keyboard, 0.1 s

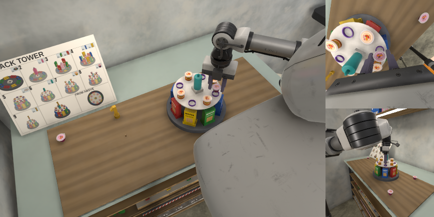R 162 694 641, 0 100 -1, 94 0 -35, 35. Base. Camera 862, -4 78 62, 100 6 0

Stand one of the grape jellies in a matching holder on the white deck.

> f4 x4
